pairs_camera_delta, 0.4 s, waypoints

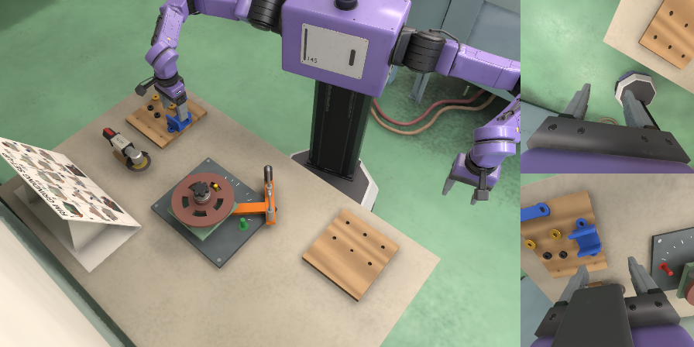R -274 -203 1377, 2 60 80, 72 55 -42, 74. L 506 50 1086, 4 57 82, -91 -33 27, 59. Base. Camera 1965, -4 -57 -82

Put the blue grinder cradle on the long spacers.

R: position x=-27 y=-2 z=+56 rotation rx=+2.1 ry=-1.8 rz=-5.1 | L: position x=+0 y=+1 z=+0 rotation rx=+0.1 ry=-0.1 rz=-0.4 | base forward=+0 left=+0 turn_left=+0.0
